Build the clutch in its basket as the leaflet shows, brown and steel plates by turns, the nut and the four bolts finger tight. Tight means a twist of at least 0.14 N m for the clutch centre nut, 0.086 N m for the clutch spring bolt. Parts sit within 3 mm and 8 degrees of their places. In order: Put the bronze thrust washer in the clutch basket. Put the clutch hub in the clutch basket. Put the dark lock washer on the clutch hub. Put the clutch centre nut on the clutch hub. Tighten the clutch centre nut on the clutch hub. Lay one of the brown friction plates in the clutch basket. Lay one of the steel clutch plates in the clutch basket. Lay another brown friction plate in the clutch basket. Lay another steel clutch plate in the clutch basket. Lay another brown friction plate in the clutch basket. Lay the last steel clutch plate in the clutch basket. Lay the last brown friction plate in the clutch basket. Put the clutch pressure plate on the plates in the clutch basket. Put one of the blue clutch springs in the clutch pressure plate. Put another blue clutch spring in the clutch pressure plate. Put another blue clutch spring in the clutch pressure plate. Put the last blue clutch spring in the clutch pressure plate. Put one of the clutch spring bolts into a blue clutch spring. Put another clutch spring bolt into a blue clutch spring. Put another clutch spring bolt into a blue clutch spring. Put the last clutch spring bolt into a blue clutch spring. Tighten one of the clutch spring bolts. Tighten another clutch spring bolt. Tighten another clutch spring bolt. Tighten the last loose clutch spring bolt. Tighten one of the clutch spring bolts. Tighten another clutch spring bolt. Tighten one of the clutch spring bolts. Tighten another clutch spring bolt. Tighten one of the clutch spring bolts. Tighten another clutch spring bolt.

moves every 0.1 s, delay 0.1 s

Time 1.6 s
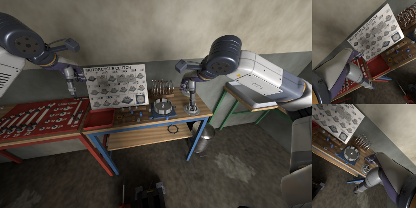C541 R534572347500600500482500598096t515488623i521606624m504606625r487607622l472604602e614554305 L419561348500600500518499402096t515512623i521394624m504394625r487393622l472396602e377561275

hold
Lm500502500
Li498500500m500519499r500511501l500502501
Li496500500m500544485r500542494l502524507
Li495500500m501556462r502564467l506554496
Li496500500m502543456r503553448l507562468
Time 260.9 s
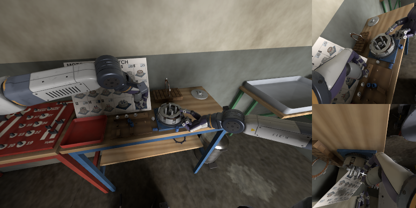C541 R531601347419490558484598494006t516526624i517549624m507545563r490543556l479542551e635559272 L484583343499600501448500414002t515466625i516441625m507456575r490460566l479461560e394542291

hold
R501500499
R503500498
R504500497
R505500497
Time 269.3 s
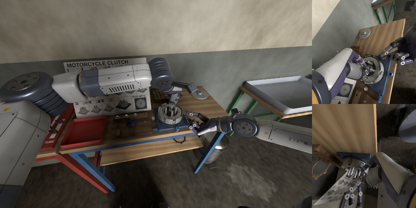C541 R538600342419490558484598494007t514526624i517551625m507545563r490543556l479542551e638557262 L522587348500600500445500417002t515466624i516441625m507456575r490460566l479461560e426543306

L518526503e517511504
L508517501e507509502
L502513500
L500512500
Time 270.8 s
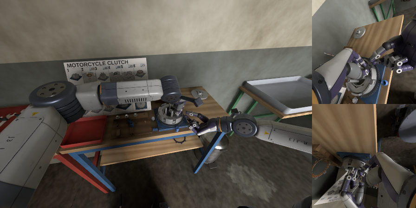C541 R538601342419490558484598494007t514526624i517551625m507545563r490543556l479542551e638557262 L529601349500600500444500417002t515466624i516441625m507456575r490460566l479461560e434550308

Lt500499500
hold
L500501500
L501501499
Lt499500500
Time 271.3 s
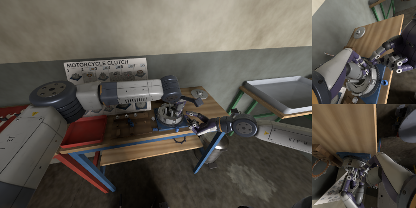C541 R538601342419490558484598494007t514526624i517551625m507545563r490543556l479542551e638557262 L529601349500600500444500417002t515465624i516441625m507456575r490460566l479461560e434550308

L502501499
Lt500501500
L502500499
hold
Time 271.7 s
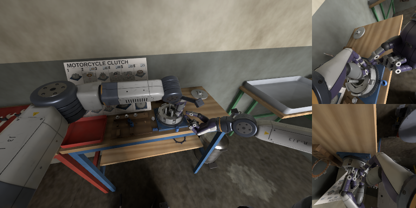C541 R538601342419490558484598494007t514526624i517551625m507545563r490543556l479542551e638557262 L530601349500600500444500417002t514465624i516441625m507456575r490460566l479461560e435550308

L501501500
L501501501
L501501502
Lt501500500
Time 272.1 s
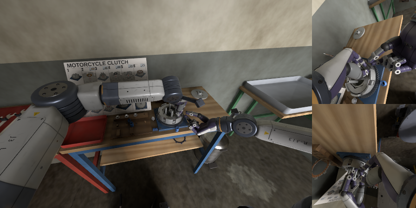C541 R538600342419490558484598494007t514526624i517551625m507545563r490543556l479542551e638557262 L530601349500600500444500417002t514466624i516441625m507456575r490460566l479461560e435550308

L500501500
L499501499
L499501498
L498501498t501500500
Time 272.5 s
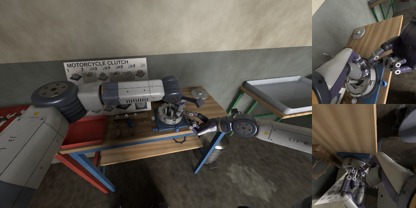C541 R538601342419490558484598494007t514526624i517551625m507545563r490543556l479542551e638557262 L530601349500600500444500417002t515466624i516441625m507456575r490460566l479461560e435550308

L498500498
L499500498
hold
L500501500
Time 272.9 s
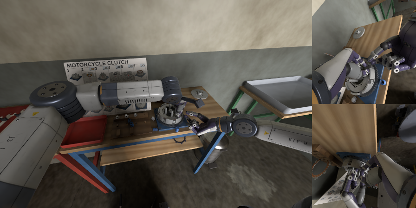C541 R538601342419490558484598494007t514526624i517551625m507545563r490543556l479542551e638557262 L530601348500600500444500417002t516466624i516441625m507456575r490460566l479461560e435550308

Lt499500500i500500501
hold
L500500500
L500497500i500499500
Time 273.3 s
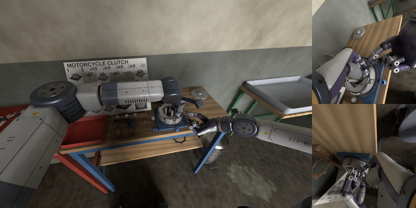C541 R538600342419490558484598494007t514526624i517551625m507545563r490543556l479542551e638557262 L530601348500600500444500417002t515466624i516441626m507456575r490460566l479461560e435550308

L500493500
L499487500
L497483500
L490482499
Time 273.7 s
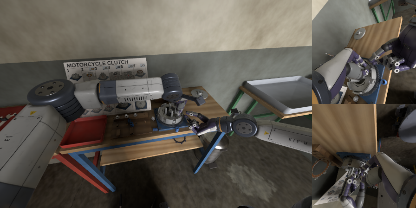C541 R538601342419490558484598494007t514526624i517551625m507545563r490543556l479542551e638557262 L529596348500600500444500417002t515466624i516440626m507456575r490460566l479461560e434548308

L481484498
L467485498500499500500
L456486497e460492490
L447487495499498500500e452491485
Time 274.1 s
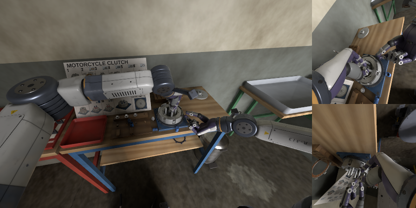C541 R538601342419490558484598494007t514526624i517551625m507545563r490543556l479542551e638557262 L517590347500600500445500416002t515466624i516440626m507456575r490460566l479461560e422545305

L443488494
L441489494499499500500
L443489495500499500500
L454491496
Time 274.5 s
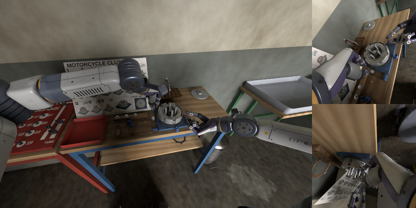C541 R538600342419490558484598494007t514526624i517551625m507545563r490543556l479542551e638557262 L495585344500600500447500415002t515466624i516440626m507456575r490460566l479461560e406543298

L468493497499499501500e474498483
L484496499e488496491
L495499500
L500501500500500500500
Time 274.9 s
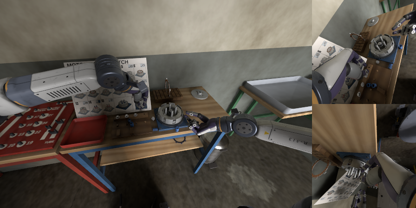C541 R538600342419490558484598494007t514526624i517551625m507545563r490543556l479542551e638557262 L484583343500600500448499415002t515466624i516440626m507456575r490460566l479461560e394543291

hold
hold
hold
hold
L512500503500499500500
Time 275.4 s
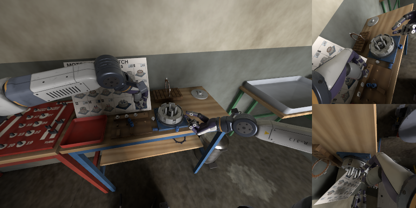C541 R538600342419490558484598494007t514526624i517551625m507545563r490543556l479542551e638557262 L484583343500600500448500415002t515466624i516440626m507456575r490460566l479461560e394543291

L526500506500497500500
L541500509500493500500
L551500510500489500500e551489525
L555500511500487500500e557487523
